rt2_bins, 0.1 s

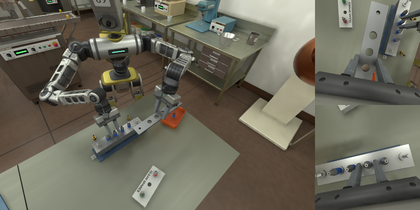R 518 -126 93, 42 14 -90, 33 -94 0, 31. L 574 96 224, 12 -29 -95, -93 -38 0, 43. Base. Camera 969 -89 741, -63 27 -73, 35 94 4

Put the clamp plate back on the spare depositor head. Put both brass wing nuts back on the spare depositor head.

0 128 128 135 128 128 128 184 126 120 125 128 128 128 176 128 128 128
